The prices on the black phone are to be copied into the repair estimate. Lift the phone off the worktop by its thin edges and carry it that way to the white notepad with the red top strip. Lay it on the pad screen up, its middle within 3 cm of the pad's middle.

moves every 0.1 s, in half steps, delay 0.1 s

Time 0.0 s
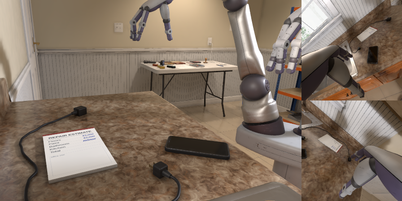C518 R502506456500600500410500457106t516488636i528615637m506616638r482616634 L578516376500600500590500544106t517512636i528385637m506384638r482384634

hold
Rm500498500
Rm500480500r501490502
Rm500458495r504459498
Rm500436476r506431479
Rm500442461r505432459
Rr503459464
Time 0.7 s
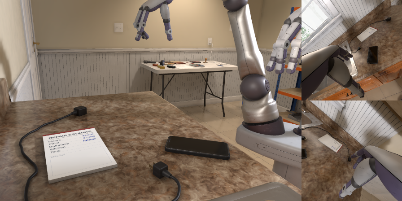C518 R502506456500600500410500457083t516488636i528615637m506560625r487560625 L578516376500600500590500544106t517512636i528385637m506384638r482384634

Rm500487482r501483474
Rr500495488
Ri500499500r500497493
R505504486502496504500t500505501i500495501m500499499
R516508465504492508500i499493501
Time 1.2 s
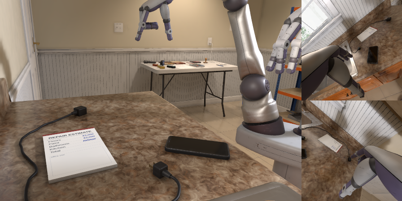C518 R502506456500600501410500457071t517488636i528614638m505537599r489531589 L578516376500600500590500544106t517512636i528385637m505384638r482384634

R527514440509486512500t500505501i499493501r500500499
R536522422512480517500t500508502i500493502m500500499r500500499
R540530410514476521500t500527502i498475502m500499496r500499496
R540530410513474522500t500504501i500497500m500500499r500500499
R541534408514474521500t501519501i499481500m500499497r500499497
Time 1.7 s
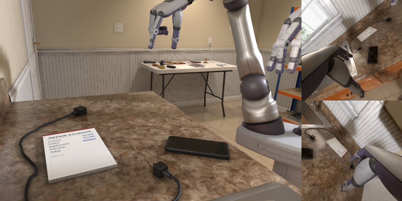C518 R509511438484598510419492442040t517508639i526593641m506536596r489530586 L578516376500600500590500544106t517512636i528385637m505384638r482384634

R541538411514476521500t500487498i501513498m500501502r500501502
R539540414514476521500t500506500i500494500m500499500r500500499
R539544414512476521500t499486498i501515498m500501503r500501502
R537548418513476520500t500491498
R538552419514474521500
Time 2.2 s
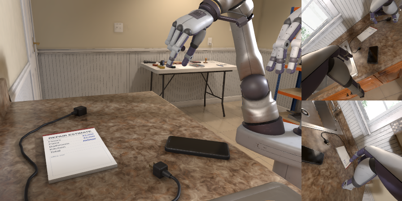C518 R519522414461591517436487424047t516503639i527599640m505536598r489530587 L578516376500600500590500544106t517512636i528385637m505384638r482384634

R536554422514476521500r500500501
R535558426513476520500
R534566428513476520500
R531572436512476521500
R525576446513476520500
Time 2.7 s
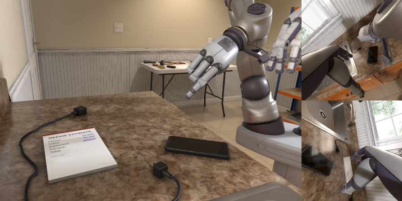C518 R528537393441579517458488410058t517497637i527605639m506537599r489531588 L578516376500600500590500544106t517512636i528385637m506384638r482384634

R518572463511480516500
R510562477507486510500
R503548490
R501528496
R500512500
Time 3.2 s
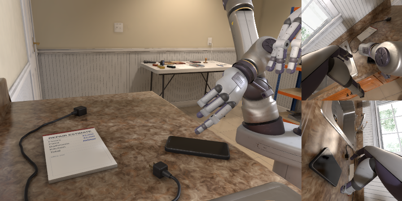C518 R531553386431571514471491405058t517497637i527605639m506537599r489531588 L578516376500600500590500544106t517512636i528385637m505384638r482384634

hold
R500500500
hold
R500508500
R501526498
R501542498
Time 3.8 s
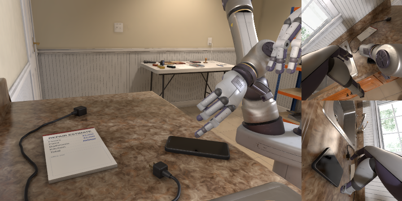C518 R531556386431571514471490405058t517497637i527605639m505537599r489531588 L578516376500600500590500544106t517512636i528385637m506384638r482384634

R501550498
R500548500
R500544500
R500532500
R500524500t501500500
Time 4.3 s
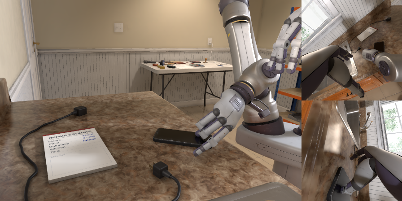C518 R531566385431571514471490405059t513496636i527605639m506537599r489531588 L578516376500600500590500544106t517512636i528385637m505384638r482384634

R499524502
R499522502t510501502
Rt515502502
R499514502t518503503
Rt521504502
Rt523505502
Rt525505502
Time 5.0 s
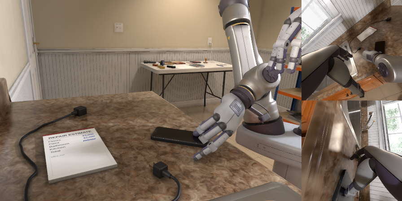C518 R531569385430570515471492405060t505494635i527605639m505537599r489531588 L578516376500600500590500544106t517512636i528385637m506384638r482384634

R499514502496500499500t527506502
R499504502t529506502
R499486502t531507501
R499470502t530507501
R500458503t525507500
R485456524496504499500
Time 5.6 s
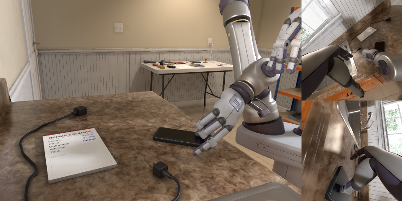C518 R531565386430570515471492405057t524497637i527606639m505537599r489531588 L578516376500600500590500544106t517512636i528385637m506384638r482384634

R465458556497508500500t497500501
R457472568497508500500t485496501
R465488556t483495500
R478496536500502500500t486497500
R490500517500502500500
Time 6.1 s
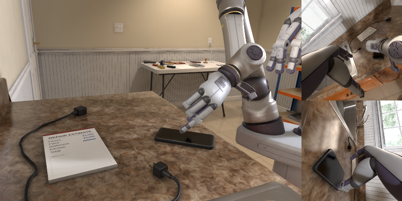C518 R523557399431571517467490406057t522497637i527606639m505537599r489531588 L578516376500600500590500544106t517512636i528385637m505384638r482384634

Rt496499500
hold
hold
R505506496
R510518493500502500500
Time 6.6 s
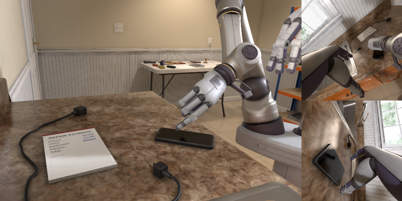C518 R522557400431571517466490406059t517496637i527606639m505537599r489531588 L578516376500600500590500544106t517512636i528385637m506384638r482384634

R512528491
R512534491500502500500
R508538496
R504538498
R500532500
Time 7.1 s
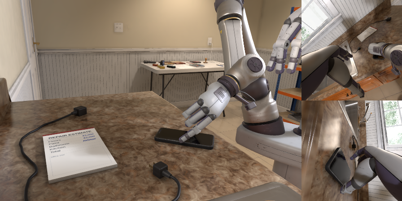C518 R525565398432571518465490407059t517496637i527606639m505537599r489531588 L578516376500600500590500544106t517512636i528385637m505384638r482384634

R500524500
R500516500
R500514500t502501500
R499514502t504503501i500497501
Rt504514502i499487501m500498496r500499496
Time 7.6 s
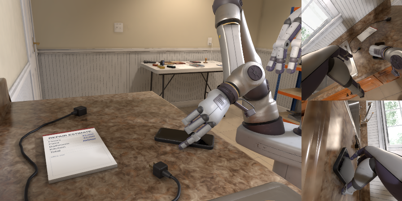C518 R525569398431570518465490407059t513495637i527605639m505537599r489531588 L578516376500600500590500544106t517512636i528385637m505384638r482384634

Rt504525502i498476501m500498495r500498495
Rt505530502i498470500m500498495r500499495
Rt505519501i498478500m500498495r500499495
Rt505507500i499488500m500498495r500499495
R500510503i499487500m500498495r500499495
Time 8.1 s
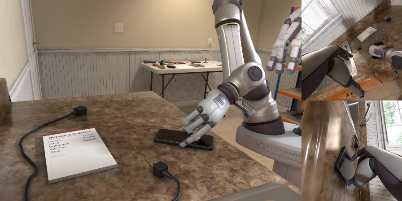C518 R525569397431570517465488407040t512509638i527597640m505533591r489529581 L578516376500600500590500544106t517512636i528385637m505384638r482384634

R500506500t505515499i498479498m500498495r500499495
R500504497t505517499i498477498m500499495r500499495
Rt505520499i498477498m500499495r500499495
Rt504522498i498477497m500499495r500500495
Rt504523498i498477497m500500496
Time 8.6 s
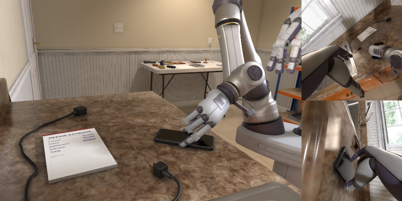C518 R525569397431570518465489407039t513507638i526595639m505531584r489527574 L578516376500600500590500544106t517512636i528385637m505384638r482384634

Ri498476497m500500496
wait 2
R502498501
R500490500
R496476499
R491466498
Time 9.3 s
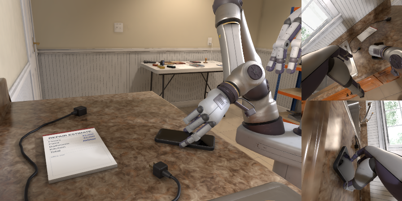C518 R524568397432571518465490407039t514507637i526595639m506531579r489528571 L578516376500600500590500544106t517512636i528385637m506384638r482384634

R484462495t502524498m500501499r500500499
R476462492
R482476494
hold
hold
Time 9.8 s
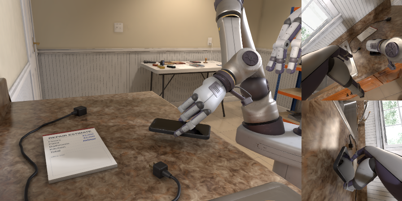C518 R520560396432571518465490407039t513508637i526595639m506532578r489528570 L578516376500600500590500544106t517512636i528385637m505384638r482384634

R500498500
R497498500
R479492494
R458486489
R434482481
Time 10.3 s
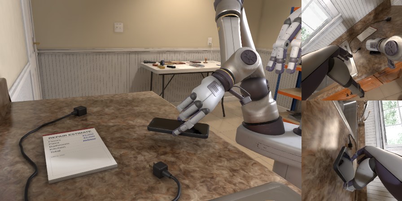C518 R517559395432571518465490407039t513508637i526595639m505532579r489528570 L578516376500600500590500544106t517512636i528385637m506384638r482384634

R415482477
R408486473
R405488474
R408492473
R406496475
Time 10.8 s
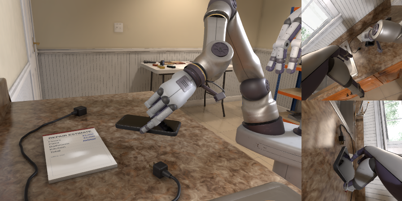C518 R497555390432571519465491407039t513508637i526595639m505532579r489528570 L578516376500600500590500544106t517512636i528385637m505384638r482384634

R405500474
R405502474
R408506473
R411512476t502523498i499476498
R418518476
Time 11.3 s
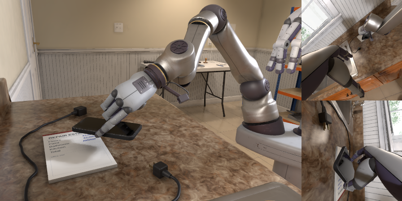C518 R471556383432571519465491407039t513508637i526595639m506532579r489528570 L578516376500600500590500544106t517512636i528385637m506384638r482384634

R430520480
R450520483
R466518489
R485510494
R494502498499500502500
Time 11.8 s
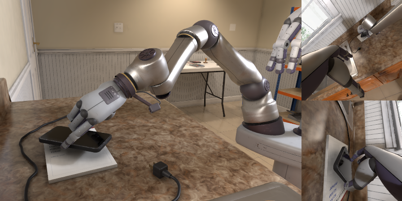C518 R455561378432571519465491407039t511508637i526595639m506532579r489528570 L578516376500600500590500544106t517512636i528385637m506384638r482384634

R501498498
hold
R500500500
R500510500
R500522500
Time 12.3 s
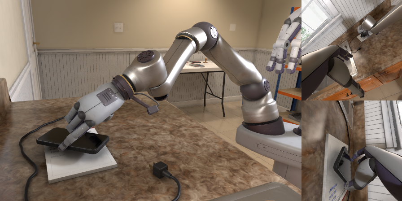C518 R454562378432571519465490407039t511508637i526595639m506532579r489528570 L578516376500600500590500544106t517512636i528385637m505384638r482384634

R500524500
R502518501
R502512501
R500508500
R500506500
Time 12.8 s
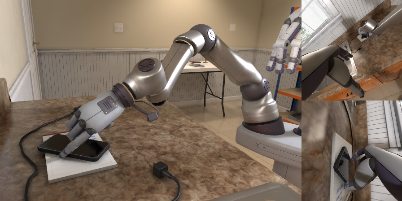C518 R454566378431570518465490407039t511508637i526595639m505532579r489528570 L578516376500600500590500544106t517512636i528385637m506384638r482384634

hold
hold
R500502500t502512500i500488500
R500500500t500501500i500501500
Rt500499500
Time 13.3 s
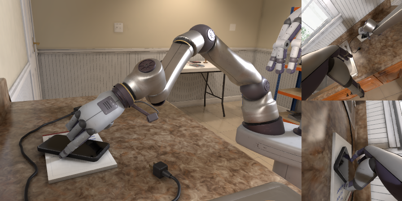C518 R454566378432571518465490407040t512507637i526595639m505532579r489528570 L578516376500600500590500544106t517512636i528385637m505384638r482384634

Rt500499500i500501500
Rt500498500i500502500
Rt499498500i500503500
R500500500t502492500i501508500m500501508r500500507
Rt503492500i501510500m500502513r500501510
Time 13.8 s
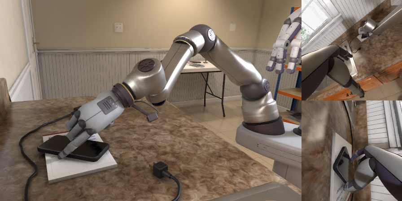C518 R454566378432571518465490407045t511504637i527599639m506532579r489528570 L578516376500600500590500544106t517512636i528385637m505384638r482384634

Rt504494500i501507499m500502513r500502512
R500498500t503498500i500502500m500503511r500502510
R502490501t503499500i500499500m500502507r500502508
R503480502t503499500i500499500m500502505
R508460506
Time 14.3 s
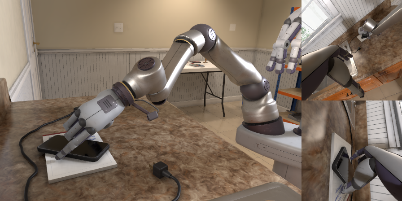C518 R454565378432571519465490407058t516496637i528606639m505535596r489530586 L578516376500600500590500544106t517512636i528385637m506384638r482384634

R514442511
R530424523r500500501
R546418532
R556424539
R553444540
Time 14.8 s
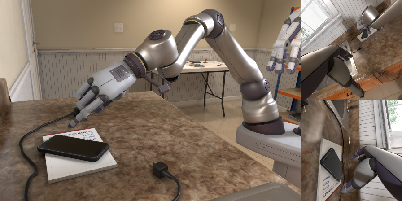C518 R464545385431570518465490407059t517496637i528606638m506536598r489530588 L578516376500600500590500544106t517512636i528385637m506384638r482384634

R546458535
R534474525
R518488513
R506496505
hold
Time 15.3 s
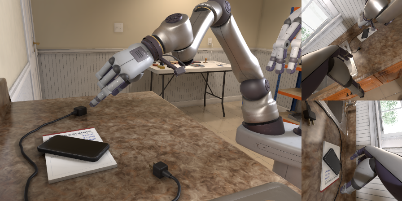C518 R471539391432571518465490407059t517496637i528606638m505536598r489530588 L578516376500600500590500544106t517512636i528385637m505384638r482384634

hold
hold
hold
hold
hold
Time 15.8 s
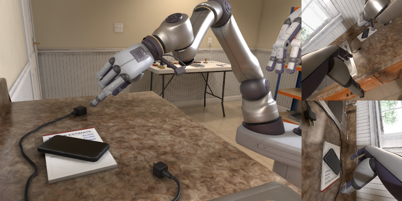C518 R472539391432571519465490407059t517496637i528606638m505536598r489530588 L578516376500600500590500544106t517512636i528385637m505384638r482384634

hold
hold
hold
hold
hold
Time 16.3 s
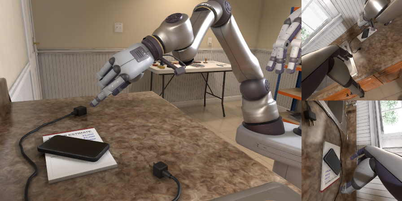C518 R472539391432571519465490407059t517496637i528606638m505536598r489530588 L578516376500600500590500544106t517512636i528385637m505384638r482384634

done
